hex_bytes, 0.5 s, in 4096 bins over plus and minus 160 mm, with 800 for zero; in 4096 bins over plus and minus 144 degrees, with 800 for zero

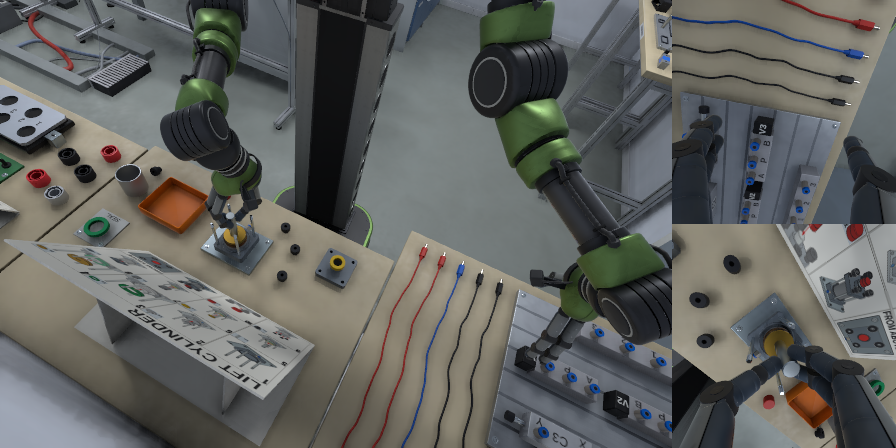R -146 611 420, -17 98 -12, -83 -21 -52, 6, tips 0 -11 143, 12 12 146, -12 13 146. L 435 586 224, 0 100 0, 36 0 93, 126, tips 0 75 145, 12 -74 147, -12 -74 147. Base. Camera 726, 9 82 56, 99 -10 0

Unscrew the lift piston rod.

7F47F07FC8068127A0FFF800800800800800800800800800800800800800800800000800800800800800800800800800800800800
